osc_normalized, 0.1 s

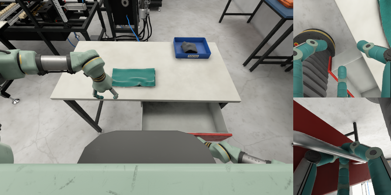R 273 -226 711, 34 52 -78, -46 82 35, 0, tips 0 -5 145, 12 0 143, 0 5 145. L 471 201 954, 10 0 -100, 100 0 10, 60, tips 0 38 146, 33 -19 146, -33 -19 146. Base. Head 0 57. Camera 97 -1 1507, 54 0 -84, 0 -100 0

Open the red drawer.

[-0.078, 0.002, 0.000, -0.004, 0.009, 0.001, 0.62, 0.000, 0.000, 0.000, 0.000, 0.000, 0.000, 0.000, 0.000, 0.000, 0.000, 0.000, 0.000, 0.000, 0.000, 0.000, 0.15, 0.000, 0.000, 0.000, 0.000, 0.000, 0.000, 0.000, 0.000, 0.000, 0.000, 0.000, 0.000, 0.000, 0.000]
